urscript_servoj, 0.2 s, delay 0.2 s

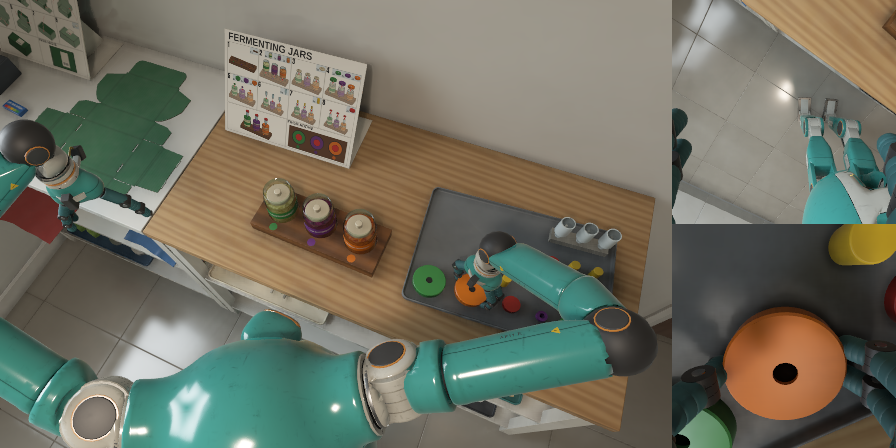R joints 54 118 -79 124 -84 52 -15, 252 -486 22, -1 1 -100, -82 -57 0, 71, tips 0 -44 145, 12 43 146, -12 45 146. L joints 113 80 -69 102 -63 108 -38, 397 272 341, 0 0 -100, 0 -100 0, 126, tips 0 75 145, 12 -74 147, -12 -74 147. Torso joints 480. Base. Camera -73 -181 1088, 46 1 -89, -11 -99 -7
servoj([0.9426, 2.0519, -1.3776, 2.1677, -1.4617, 0.9008, -0.2647]) # right
rq_move(111) # right
set_thumb([0.000, -0.044, 0.145]) # right
set_index([0.012, 0.043, 0.146]) # right
set_middle([-0.012, 0.045, 0.146]) # right
servoj([1.9707, 1.4028, -1.2043, 1.7786, -1.0930, 1.8923, -0.6604]) # left
rq_move(0) # left
set_thumb([0.000, 0.075, 0.145]) # left
set_index([0.012, -0.074, 0.147]) # left
set_middle([-0.012, -0.074, 0.147]) # left
set_torso([0.480])
set_base([0.000, 0.000, 0.0000])

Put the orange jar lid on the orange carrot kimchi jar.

servoj([0.9764, 2.0973, -1.3313, 2.1883, -1.4028, 0.9693, -0.4214]) # right
rq_move(141) # right
set_thumb([0.000, -0.007, 0.135]) # right
set_index([0.012, 0.011, 0.140]) # right
set_middle([-0.012, 0.011, 0.139]) # right
